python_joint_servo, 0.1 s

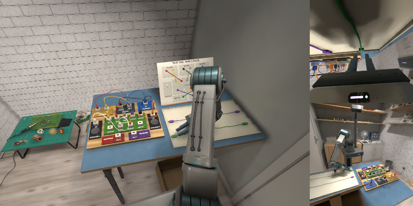R joints 26 57 -20 101 56 82 12, 461 -152 843, 5 82 -57, -100 7 1, 23. Torso joints 534. Base. Head -16 43. Camera 4 127 1551, 70 -20 -68, -28 -96 0
arm.servo_j([0.453, 0.989, -0.342, 1.759, 0.975, 1.427, 0.217])
arm.gripper.move(0.023)
torso.move(0.534)
base.move(0.000, 0.000, 0.000)
head.move(-0.281, 0.747)

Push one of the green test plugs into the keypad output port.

arm.servo_j([0.454, 0.997, -0.338, 1.764, 0.986, 1.411, 0.207])
